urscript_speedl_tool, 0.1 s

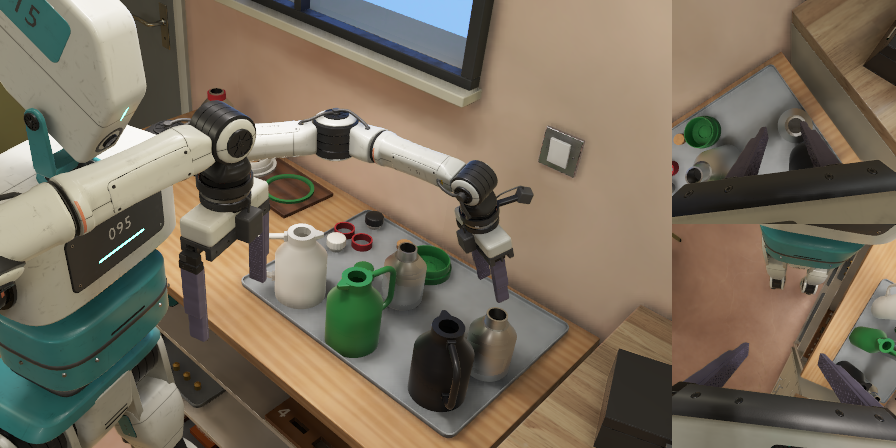R -110 672 758, 0 100 0, 47 0 88, 128. L 348 894 1085, 31 94 12, 34 1 -94, 60. Base. Camera 1107, 3 58 82, 100 -5 0

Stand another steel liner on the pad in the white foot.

speedl(in_tool([0.000, 0.000, 0.000, 0.00, 0.00, 0.00]), a=5) # right
rq_move(0) # right
speedl(in_tool([-0.005, 0.070, 0.048, -0.02, 0.05, 0.13]), a=5) # left
rq_move(135) # left
set_base([0.000, 0.000, 0.00])
